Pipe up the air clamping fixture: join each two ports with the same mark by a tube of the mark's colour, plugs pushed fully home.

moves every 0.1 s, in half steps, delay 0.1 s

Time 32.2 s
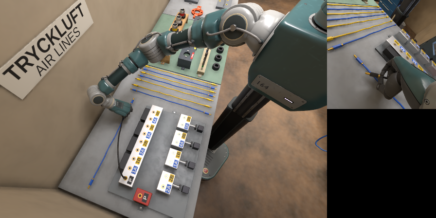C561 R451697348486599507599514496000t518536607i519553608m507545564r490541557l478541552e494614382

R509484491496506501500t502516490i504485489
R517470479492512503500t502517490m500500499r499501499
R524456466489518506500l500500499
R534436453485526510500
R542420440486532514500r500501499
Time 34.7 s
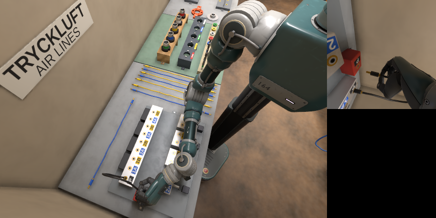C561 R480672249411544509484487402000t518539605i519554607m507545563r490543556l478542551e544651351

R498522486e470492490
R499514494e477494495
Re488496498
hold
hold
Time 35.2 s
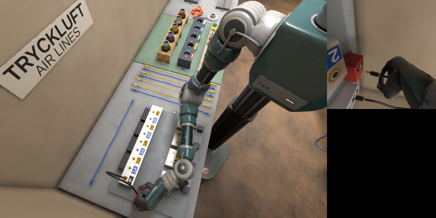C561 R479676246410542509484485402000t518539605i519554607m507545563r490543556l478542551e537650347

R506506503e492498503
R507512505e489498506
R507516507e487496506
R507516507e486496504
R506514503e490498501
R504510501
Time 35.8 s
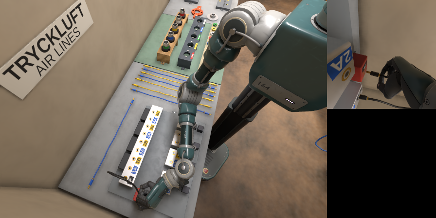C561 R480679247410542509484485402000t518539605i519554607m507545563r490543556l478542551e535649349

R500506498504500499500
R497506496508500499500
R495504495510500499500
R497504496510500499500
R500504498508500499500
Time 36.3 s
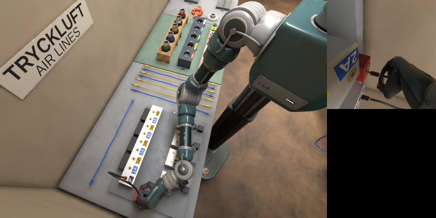C561 R479681247410542511484490402000t518539605i519554607m507545563r490543556l478542551e534649347

hold
hold
R500502502
hold
R500508502
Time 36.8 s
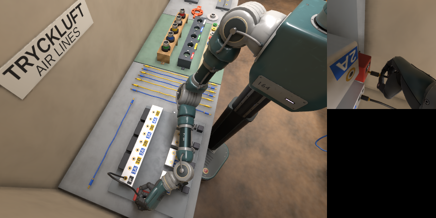C561 R479681246410542512484493402000t518539605i519554607m507545563r490543556l478542551e534649346

R502516502
R503524504
R503530506
R505534505
R505536507i507471477
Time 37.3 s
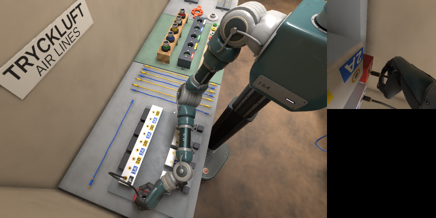C561 R478683246410542512484492402000t518540605i519554607m507545563r490543556l478542551e534649346

hold
R503528506t504527478
hold
Rt505527478
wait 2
R503524504t505526478i507471477
R503520504t503520486i505478485m500500502r500499502l501500501
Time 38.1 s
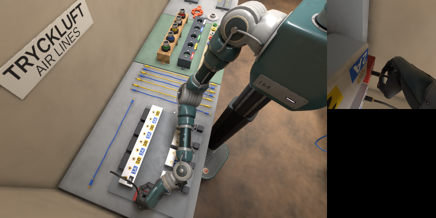C561 R479684247410542511484491402000t518541605i519555607m507545563r490543556l478542551e534649346

R503514504t501505496i502494496m500499507r500499503l501498505
R503508504t500493503i499506501m500499507r500498508
R505504503t499490503i498508501m499500506r500498507l501498507
R508498503t499489504i497509502m499500505r500499506l500499504
R518492499t499496500i498508502m500500503r500499505l500500502
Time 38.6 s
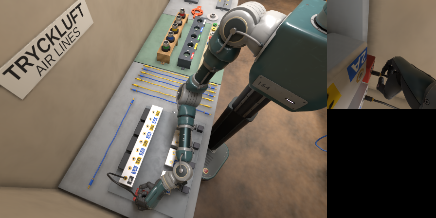C561 R478684247410543512484493402001t518535607i519558606m506544570r490541563l479539557e534649346

R526488496t500500499m500500503r500499504l500500501
R536478497500498502500i499505501m500500503
R543470502498494502500m500500501
R547462520498484500500i500502498
R547464544498476500500i500498498m500500499
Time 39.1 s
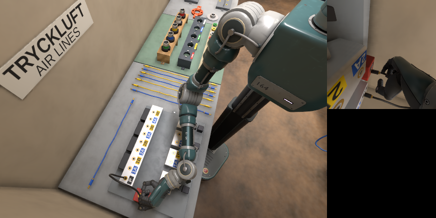C561 R483682248410542511485494401009t517531607i517567610m506544575r490540568l479539559e536650348

R533484580500464500500i500497499r500500499e457474627
R525494604500454500500i500496499r500500498e437448656
R521498620500446500500
R522498628500442500500
R522498628501440496500i500499500
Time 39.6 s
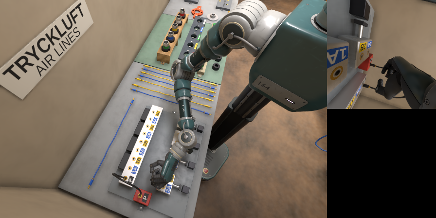C561 R492677267411542480518493402007t517531607i518563608m506544574r490540567l479539559e526640381

R519498619505442489500
R511498591510454486500
R505498566512466486500e480422555
R501496548512472488500e508454541
R499498553514472488500e553484545
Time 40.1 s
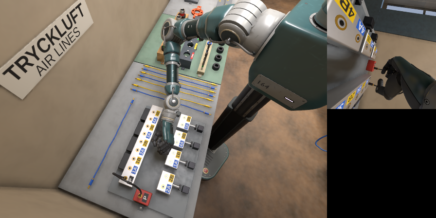C561 R496676293432551447558494419007t517531607i518563608m506544574r490540567l479539559e516613409

R498500571524468483500e547478544
R494498588531460477500e505450534
R488496590535456477500
R482494587535454479500
R477496584540454482500
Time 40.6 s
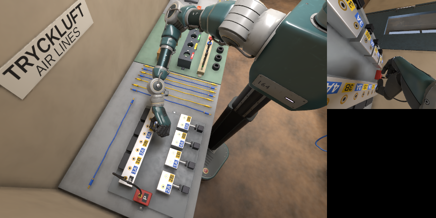C561 R497676309456569443578497437007t517531607i518563608m506544574r490540567l479539559e519601418

R475496582542456484500
R469496581543456488500
R463496582543458492500
R449496584548466495500
R437498586552474497500
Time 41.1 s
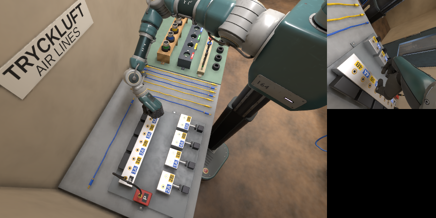C561 R490676334490592463597501476007t517531607i518563608m506544574r490540567l479539559e501582412

R425502583556484498500
R418510578557494500500
R415530569555500500500
R417550554551502501500
R428568536543502502500
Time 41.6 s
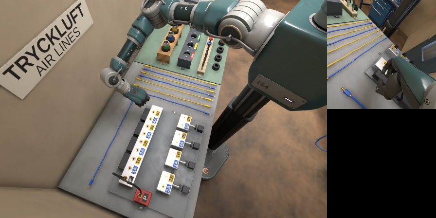C561 R471679357495600508599506490007t517531607i518563608m506544574r490540567l479539559e497593404

R441576522535502501500
R456572514527500502500
R465562509519500503500
R475546506513500504500
R482532503510500503500
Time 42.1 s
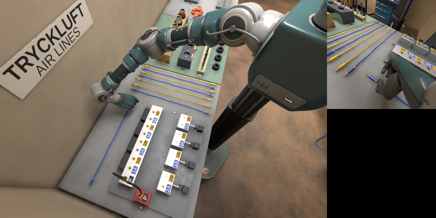C561 R456696365496593536599508490007t517531607i518563608m506544574r490540567l479539559e494612384

R488520502
R494512501
hold
hold
hold
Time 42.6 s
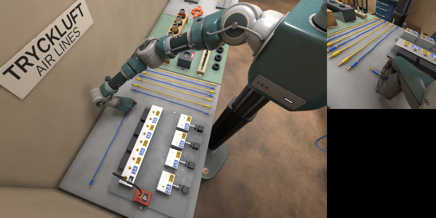C561 R453701366495592540599509490007t517531607i518563608m506544574r490540567l479539559e493616376

R508504499
R512510498
R516516498
R516520498
R514520498
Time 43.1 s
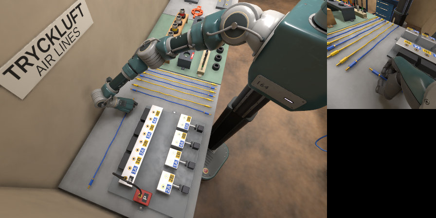C561 R455703366495592540599510490007t517531607i518563608m506544574r490540567l479539559e494617376

R508518501
R504512501
R504508499
hold
R502506500
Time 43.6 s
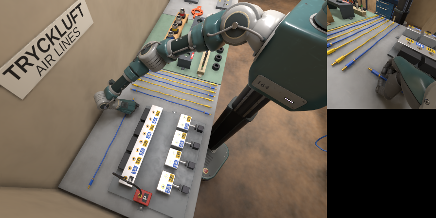C561 R456707366495592540599509490007t517531607i518562607m506544574r490540567l479539559e494618373

Ri499502502
Ri499502503
Rt500503500i499500503
Rt500505500i500497502
hold
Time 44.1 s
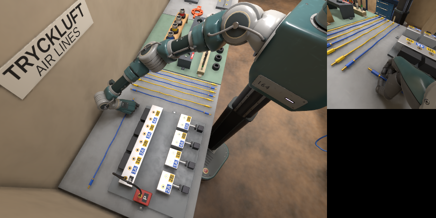C561 R456707365496592540599509490005t517532607i518561606m506544574r490540567l479539559e494619373

Rt500503499i500497501
Ri500497502
Rt500502500i500497502
Ri500497502
Rt500503500i499502501
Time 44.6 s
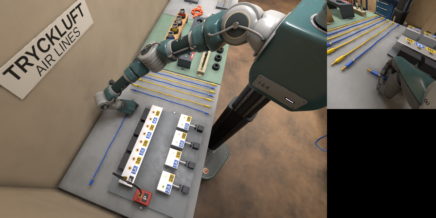C561 R456707365496592540599509490000t518536606i519556607m506544574r490540567l479539559e494619373

hold
Rt500504500
Rt500504500
hold
Rt500504500i500501501
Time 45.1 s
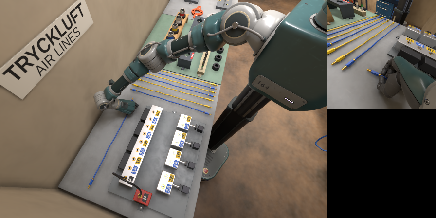C561 R456707365495592540599509490000t517539606i519557606m506544574r490540567l479539559e494618373

Rt500499500
Rt500503498i500498500m500500498r500501498l500501499
Rt501506496i501494498m500500497r500500497l501500497
Rt501509495i501493497m500500497r500500497l501501497
R504496501m500500497r500500497
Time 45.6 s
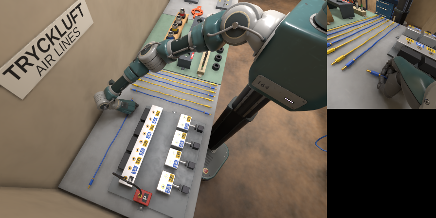C561 R456707365495592540599509490000t518540606i519556606m506544572r490540564l479539557e494619373

R502484502m500500497r500500497l501500498
R502466502m500500497r500500497l500500498
R504454499t501506497i501496499m500500497r500500497l500500498
R506458499t500503498i500498500m500500497r500500497l500500498
R504470499m500500497r500501497l500501498
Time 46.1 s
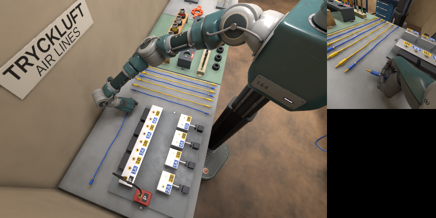C561 R456701365495592540599510490000t518540606i519557607m506544567r490540560l479540554e494616378

R504484499i500497499m500500497
Rt501504498m500501498l500501499
Rr500501499l500501499
R502498502
R502496500t501506497i501496499r499502500
R504490499500502500500t502511494i502492496m500500501l501500501
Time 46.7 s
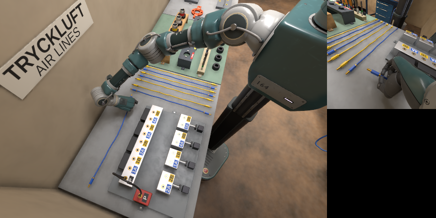C561 R456698365495592540599510490000t517539606i519557607m506545564r490541557l478541552e494614381

R508482499500506502500t502515491i502487493
R512462500503512504500t502515490i502487492m500500499r500500499l500500499
R516440500503520508500l500500499e504472546
R520412499504528514500t501515490r500501499e507452566
R526392498506536517500t502517489i502486492r500501499
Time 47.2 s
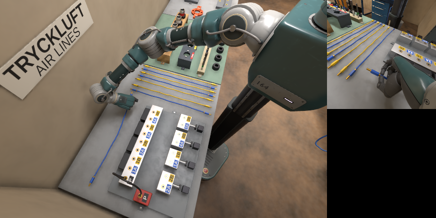C561 R457691365496591541598513482000t518540606i520556607m506545563r490542557l478542551e494610387

R528376498509540521500t503520486i503483489
R530370496511544521500t504522483i504480486
R527374494511542519500t504525480i505478484
R525382492510540517500t505527477i506476481
R525382492510540513500t506529474i506474478e485306492
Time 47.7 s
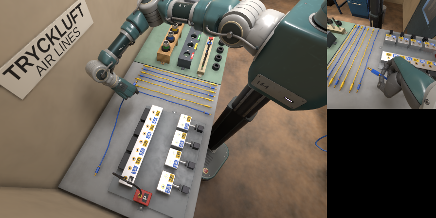C561 R464661365496586550583532453000t518541606i519556607m506545563r490543556l478542551e494582404

R527372494509542509500e503312481
R526366498506546503500
R526364500502546500500
R525364503495546495500
R525364503491544491500
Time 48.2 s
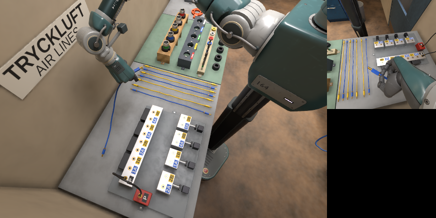C561 R470629363510582556559541430000t517542606i519556607m506545563r490543556l478542551e497538402

R525376503484544488500
R525392503478546487500
R527418504474548486500
R529446504470548486500
R529472504468546490500
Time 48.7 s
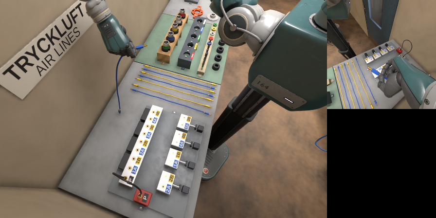C561 R478599363537587533528523407000t517542606i519556607m506545563r490543556l478542551e514522408

R527488504473542494500t506526477i506475481
R523498503479534497500t505524480i505477483
R518500499488524498500t504522483i504479486m500500501r500500501
R510500499494514499500t504520485i504481488r500499501l500500501
Rt503518487i503483490m500500502r500499501
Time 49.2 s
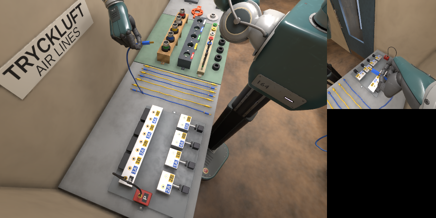C561 R484596363547588499496501400000t517542606i519556607m506545563r490543556l478542551e528521416

Rt503515490i503486492m500500501
R502500498t502513492i502488494l501500500
Rt502510494i502491496
Rt501507496i501494497m500499501r500500501l501499501
Rt500505497i500496498m500499502r500499502l501499502
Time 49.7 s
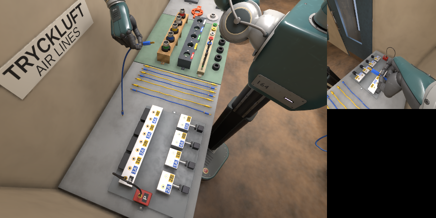C561 R484596363547588497494500400000t517541607i519556608m506545565r490542557l478541552e529521416

Rm500499503r500499503l500499503
Rt501506496i501494497
Rt501507496
Rt501508495i501493496
hold
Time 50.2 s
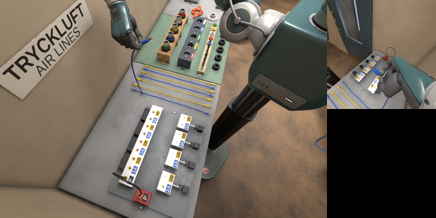C561 R484596363547588497494500400000t517540607i518556608m506543568r490541561l478540555e529521416

Rt501509495i501492496
Rt502509494r500500499l501500499
Rt502510494i502491495m500501499
Rt502511493
Ri502490494r500501499
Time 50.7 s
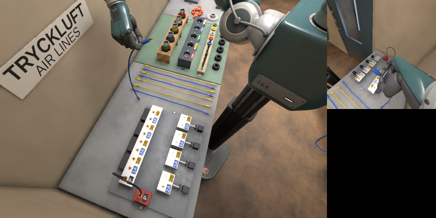C561 R484596363547588497494500400000t517541607i518556608m506543568r490541560l479540555e529521416

Rt502512492i502489494m500500499l500501499
Rr500501499
Rt502513491i502488493m500500499r500500499
Rt501514491m500500499r500500499l500500499
Ri501487493m500500499r500500499
